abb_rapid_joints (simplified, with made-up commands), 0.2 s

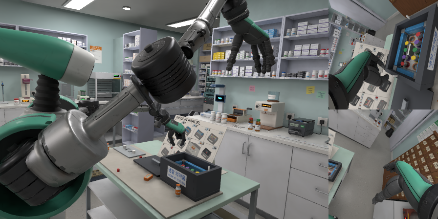R joints 134 16 -81 45 -95 99 -152, 569 -136 556, -1 0 -100, 100 0 -1, 96, tips 15 -12 123, 21 106 124, 4 106 125, -13 107 122, -28 104 102. L joints 95 68 -86 103 65 -57 9, 583 317 186, 19 29 -94, -90 44 -5, 11, tips 16 -28 124, 15 -66 126, 6 -43 72, -10 -40 65, -22 -40 58. Torso joints 285. Base. Camera 96 -665 523, 38 91 -15, 93 -38 4
T_ROB_R: MoveAbsJ [134.5,16.5,-80.9,44.5,-95.0,99.0,-152.2], v10, fine, tool0;
T_ROB_R: g_MoveTo 96.0;
T_ROB_R: Set_thumb [15.0,-12.0,123.1];
T_ROB_R: Set_index [21.1,105.6,124.2];
T_ROB_R: Set_middle [3.9,106.3,125.3];
T_ROB_R: Set_ring [-12.5,106.7,121.6];
T_ROB_R: Set_little [-28.1,104.4,102.2];
T_ROB_L: MoveAbsJ [94.6,68.0,-85.9,102.6,64.9,-57.3,9.1], v10, fine, tool0;
T_ROB_L: g_MoveTo 11.0;
T_ROB_L: Set_thumb [15.6,-28.5,124.0];
T_ROB_L: Set_index [15.5,-66.0,125.6];
T_ROB_L: Set_middle [6.5,-43.1,71.6];
T_ROB_L: Set_ring [-10.1,-40.3,64.9];
T_ROB_L: Set_little [-22.0,-40.2,57.9];
Set_torso [284.5];
Set_base [0.0,0.0,0.0];

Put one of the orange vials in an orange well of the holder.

T_ROB_R: MoveAbsJ [134.5,16.4,-80.9,44.4,-95.0,99.0,-152.3], v10, fine, tool0;
T_ROB_L: MoveAbsJ [94.4,76.7,-84.4,106.9,64.5,-59.8,10.5], v400, fine, tool0;
T_ROB_L: Set_thumb [15.5,-28.3,124.0];
T_ROB_L: Set_index [15.4,-65.7,125.6];
T_ROB_L: Set_middle [6.5,-43.1,73.6];
T_ROB_L: Set_ring [-10.1,-40.1,65.3];
T_ROB_L: Set_little [-21.7,-40.2,58.2];
Set_base [0.0,0.1,0.0];
